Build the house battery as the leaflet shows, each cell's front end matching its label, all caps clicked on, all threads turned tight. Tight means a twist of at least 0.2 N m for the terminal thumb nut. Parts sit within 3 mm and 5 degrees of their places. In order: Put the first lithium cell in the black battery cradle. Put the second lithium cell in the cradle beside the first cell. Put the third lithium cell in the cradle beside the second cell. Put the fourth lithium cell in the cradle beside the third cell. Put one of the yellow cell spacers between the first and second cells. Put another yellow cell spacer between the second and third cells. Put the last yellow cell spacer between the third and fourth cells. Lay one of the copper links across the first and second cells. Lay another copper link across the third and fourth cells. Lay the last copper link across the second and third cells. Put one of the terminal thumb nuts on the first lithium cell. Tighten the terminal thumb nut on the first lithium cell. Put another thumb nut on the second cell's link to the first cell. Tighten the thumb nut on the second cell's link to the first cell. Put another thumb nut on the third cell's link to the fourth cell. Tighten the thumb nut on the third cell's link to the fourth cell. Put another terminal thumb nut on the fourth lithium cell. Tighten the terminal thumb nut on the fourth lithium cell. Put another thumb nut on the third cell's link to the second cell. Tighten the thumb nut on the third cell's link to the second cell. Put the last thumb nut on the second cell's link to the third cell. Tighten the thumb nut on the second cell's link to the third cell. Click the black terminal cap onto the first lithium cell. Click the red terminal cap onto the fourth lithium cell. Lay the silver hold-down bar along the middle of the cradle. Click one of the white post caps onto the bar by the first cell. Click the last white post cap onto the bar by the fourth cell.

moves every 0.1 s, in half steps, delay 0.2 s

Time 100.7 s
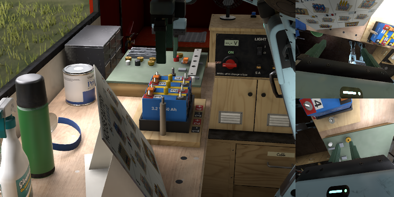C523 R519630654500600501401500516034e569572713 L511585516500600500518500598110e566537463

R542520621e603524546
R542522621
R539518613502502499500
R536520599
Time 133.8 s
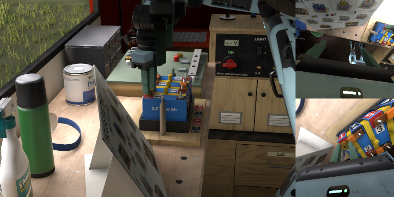C523 R501635583500600501558499582023e536572651 L511585516501600500518500598110e566537463

hold
R500500500500500500500
R500500500500486500500
R500500500500442500500
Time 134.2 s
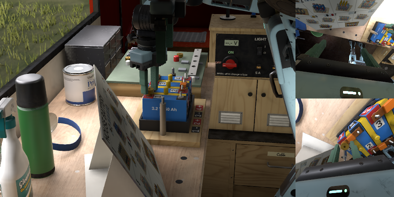C523 R501635583500600501564499576033e536571651 L511585515501600500518500598110e566537463

R500500500500402500500
R500500500500384500500e499510503
R500500500500380500500
R500500500500382500500
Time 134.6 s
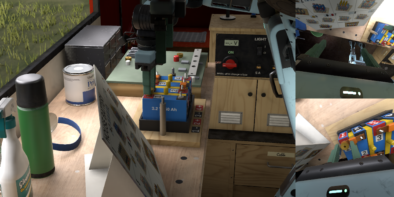C523 R501635583500600501520499598033e536573651 L511585515501600500518500598110e566537463

R500502500500384500500e499508503
R498500501501384502500
R500498500501384502500
R502500499500384500500e498508501
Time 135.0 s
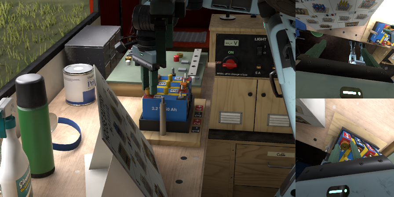C523 R501635583500600501438499579033e535575651 L511585515501600500518500598110e566537463

R500500500500384500500
R498502501500384500500e500506500
R500500500500384500500
R500500500501384502500
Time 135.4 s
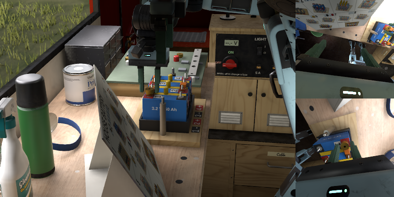C523 R501635583500600501400500504033e535577652 L511585515501600500518500598110e566537463

R500502500501384502500e498506501
R500500500500384500500
R500500500500384500500e500504500
R500500500500384500500
